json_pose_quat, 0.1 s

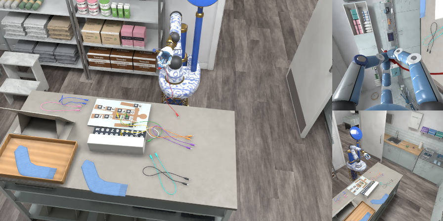R 458 -69 538, 94 -25 -22, -1 63 -77, 1, tips 0 -5 143, 10 1 144, -9 2 144. Base. Camera 1872 105 1796, -64 -6 -76, -11 99 1
{"arm": {"position": [0.458, -0.069, 0.538], "rotation": [0.520, -0.250, 0.739, -0.348], "gripper": 0.001, "thumb": [0.000, -0.005, 0.143], "index": [0.010, 0.001, 0.144], "middle": [-0.009, 0.002, 0.144]}, "base": [0.000, 0.000, 0.000]}

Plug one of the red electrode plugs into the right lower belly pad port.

{"arm": {"position": [0.454, -0.100, 0.502], "rotation": [0.531, -0.141, 0.786, -0.282], "gripper": 0.016, "thumb": [0.000, 0.011, 0.131], "index": [-0.016, -0.009, 0.124], "middle": [0.016, -0.009, 0.124]}}
